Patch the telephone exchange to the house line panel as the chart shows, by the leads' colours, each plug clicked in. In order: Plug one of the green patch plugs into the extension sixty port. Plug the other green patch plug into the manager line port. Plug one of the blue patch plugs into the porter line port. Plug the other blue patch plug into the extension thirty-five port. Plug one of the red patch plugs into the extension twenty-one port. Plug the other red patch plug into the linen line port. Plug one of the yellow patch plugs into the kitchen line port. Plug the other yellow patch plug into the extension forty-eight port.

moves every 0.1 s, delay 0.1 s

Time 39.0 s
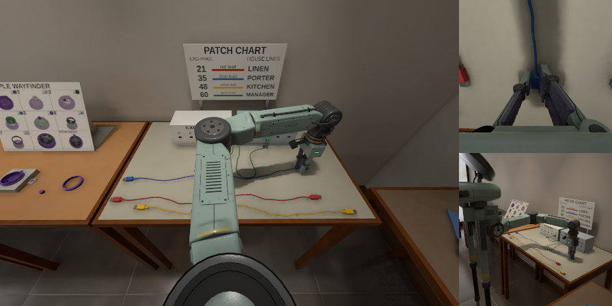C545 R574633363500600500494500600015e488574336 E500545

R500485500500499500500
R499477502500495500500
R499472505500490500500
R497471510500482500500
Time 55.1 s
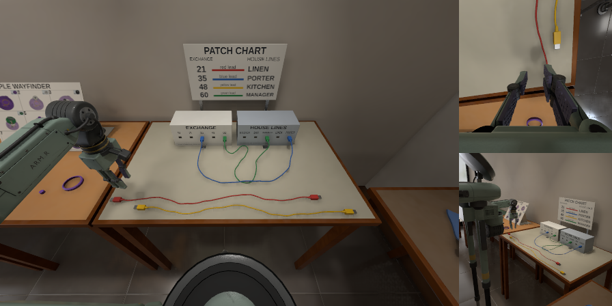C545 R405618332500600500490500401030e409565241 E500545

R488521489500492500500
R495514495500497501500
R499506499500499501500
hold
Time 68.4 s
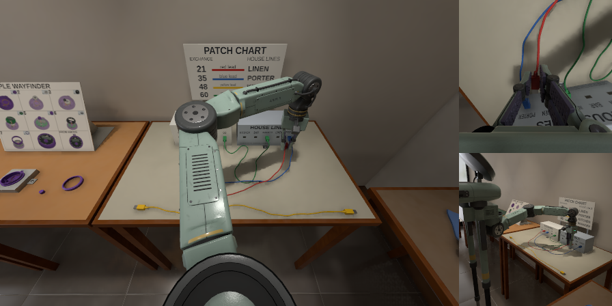C545 R557617381500600499401500514015e481562333 E500545

R497511518501490501500
R499509511501496500500
R499505506
R500501503
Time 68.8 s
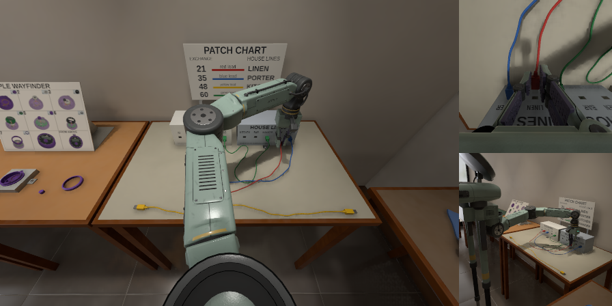C545 R556621388500600500400500501015e483565334 E500545

R501500501500500500500
hold
hold
hold
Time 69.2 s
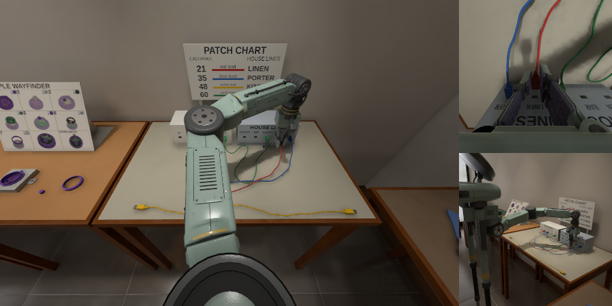C545 R556621388500600500400500501015e484565334 E500545

hold
R500499503
R500499505
R500500506
R501500507
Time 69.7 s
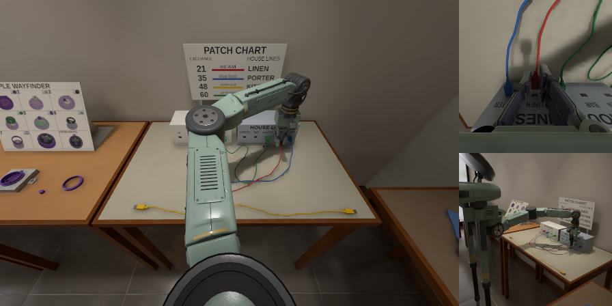C545 R556621390500600500400500501015e485565334 E500545

R500500508
R500500508
R500500508
R500500508
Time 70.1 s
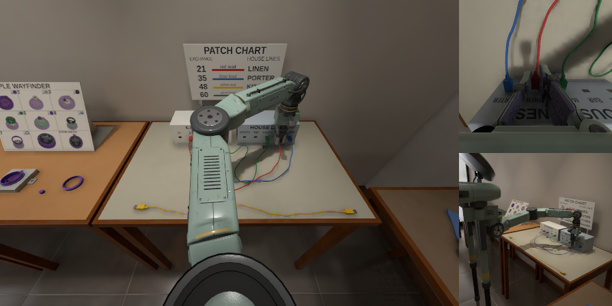C545 R556621393500600499400500501015e488566335 E500545

R500500508
R500500509
hold
hold
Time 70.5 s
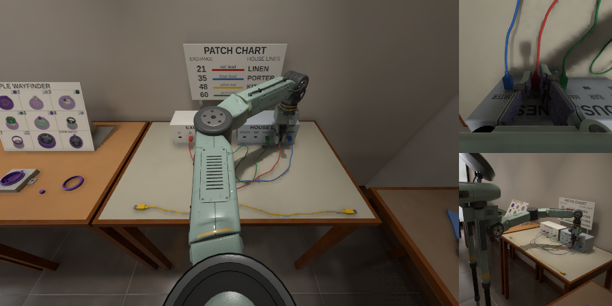C545 R556621394500600498400500501015e489566335 E500545

R500500502
R500500500502500500515e496495499
hold
hold
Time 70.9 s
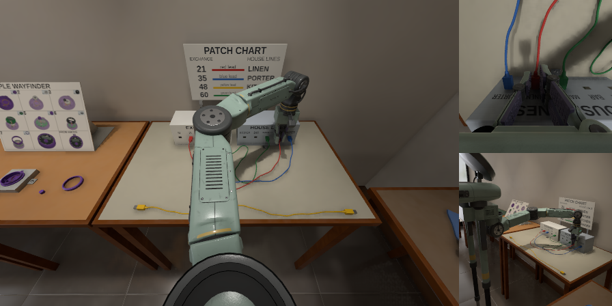C545 R556622394500600500400500500020e488565335 E500545

hold
hold
hold
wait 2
R500496498
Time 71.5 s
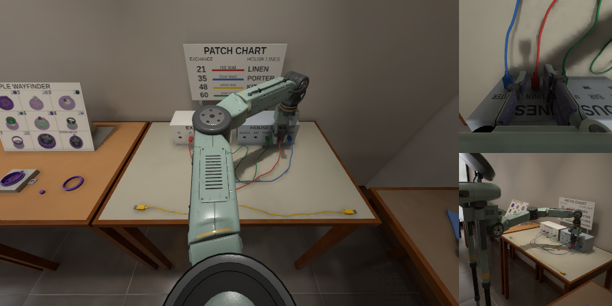C545 R556622394500600500400500500030e488565335 E500545

R500491495
R501485492500501500500
R503482487500504500500
R510485476500511500500
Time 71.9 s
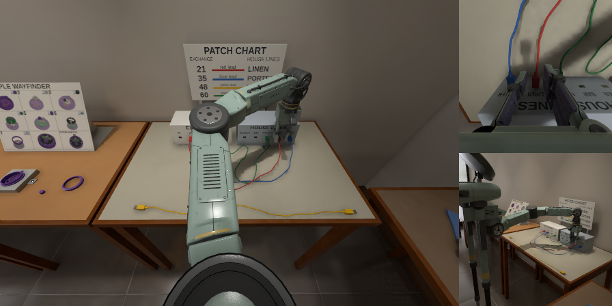C545 R556616391500600500400500503030e486562334 E500545

R517489465499518500500e495491497
R523494455499526500500e497493498
R528498448500531500500e499497499
R532500444500534500500e505500501
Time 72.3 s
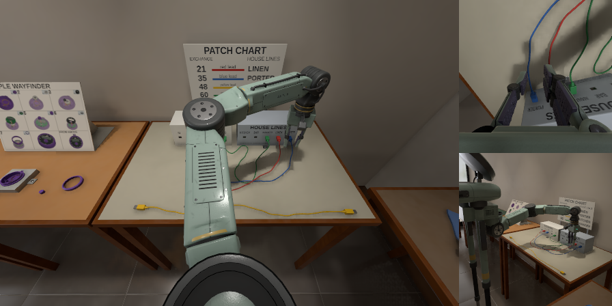C545 R566612372500600501408500539030e484559333 E500545

R533500442499535500500e511501502
R532501442499535500500e515500502
R532501442499536500500e521503503
R532500444499535500500e525503503
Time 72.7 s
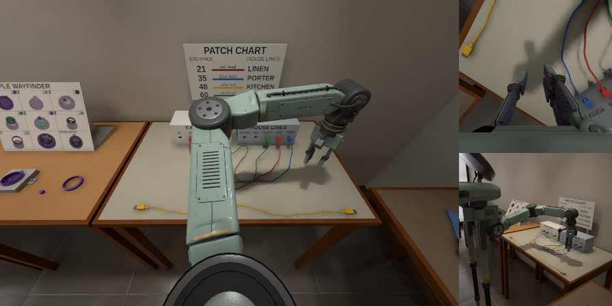C545 R580612346500600501441499581030e491559334 E500545

R532501444499534500500e529502502
R529506449499531500500e530503501
R525512454499528500500
R520520463499523500500
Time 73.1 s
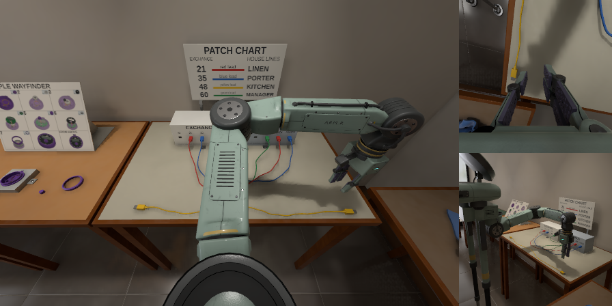C545 R592615323500600501486499599030e503561335 E500545

R515524473499517500500
R509521485499509500500
R504514493500504499500
R501507497
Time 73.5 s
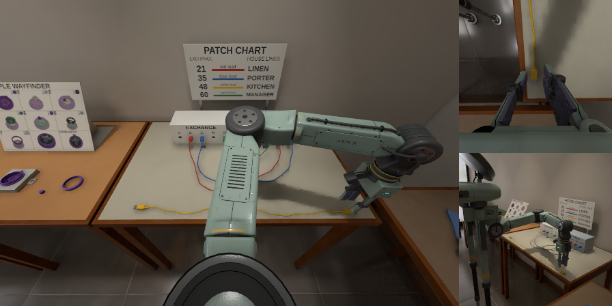C545 R597624315500600500503500600030e509566335 E500545

hold
R500500500500500500500
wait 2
R501506500
R501512500e502502500
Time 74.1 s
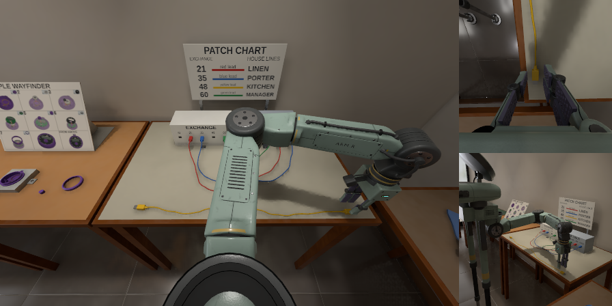C545 R597624315500600500503500600030e509567335 E500545

R501517500
R501518499
R500515499
R500510500500500500470
